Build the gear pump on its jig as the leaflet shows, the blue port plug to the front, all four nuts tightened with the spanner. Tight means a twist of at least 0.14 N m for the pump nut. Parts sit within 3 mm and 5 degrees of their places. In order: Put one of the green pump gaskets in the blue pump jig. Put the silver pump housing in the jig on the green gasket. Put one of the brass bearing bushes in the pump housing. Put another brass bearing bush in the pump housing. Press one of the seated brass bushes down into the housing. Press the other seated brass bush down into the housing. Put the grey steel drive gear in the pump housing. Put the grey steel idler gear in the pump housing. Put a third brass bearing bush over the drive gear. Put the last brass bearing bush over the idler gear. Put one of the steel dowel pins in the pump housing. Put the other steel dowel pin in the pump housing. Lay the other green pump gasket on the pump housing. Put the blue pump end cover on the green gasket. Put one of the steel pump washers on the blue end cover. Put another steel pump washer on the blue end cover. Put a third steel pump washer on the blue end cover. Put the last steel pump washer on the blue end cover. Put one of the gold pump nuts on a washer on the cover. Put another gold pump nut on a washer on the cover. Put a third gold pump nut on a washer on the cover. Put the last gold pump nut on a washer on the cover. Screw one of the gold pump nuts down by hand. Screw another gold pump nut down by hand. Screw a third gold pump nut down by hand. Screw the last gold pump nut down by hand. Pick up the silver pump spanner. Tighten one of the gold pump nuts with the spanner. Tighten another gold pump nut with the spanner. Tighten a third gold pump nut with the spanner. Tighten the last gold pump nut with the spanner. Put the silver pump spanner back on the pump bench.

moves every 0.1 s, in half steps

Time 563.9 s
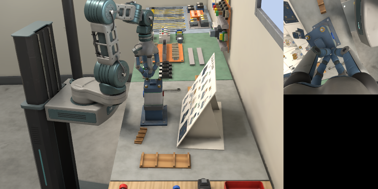C526 R497677661504600493463508593006t500488658i513500658m500512658r488500658e455589610

R490502502494380507500
R491502499494380507500
R496500500494380507500
R498502501494382507500
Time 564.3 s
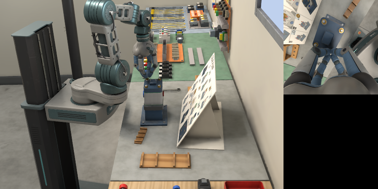C526 R495677661505600493405507529006t500488658i513500658m500512658r488500658e455589609

R500508500492382508500
R500512500494396507500
R500514500499476503500
R500514500505564496500
